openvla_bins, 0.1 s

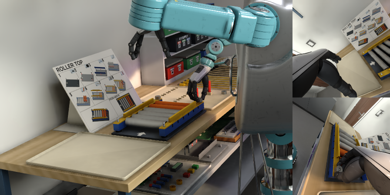R 225 2 2057, 8 96 27, -84 21 -50, 16, tips 14 31 124, 22 62 125, 4 62 124. L 16 -141 1621, 8 96 26, 94 2 -34, 96, tips 15 12 123, 21 -106 124, 4 -106 125. Base. Camera 623, -8 -96 -26

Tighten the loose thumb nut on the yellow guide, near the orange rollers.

128 128 127 129 147 133 4 128 128 128 128 128 128 128 128 128 128 128 128 128 128 128 255 128 128 128 128 128 128 128 128 128 128 128 128
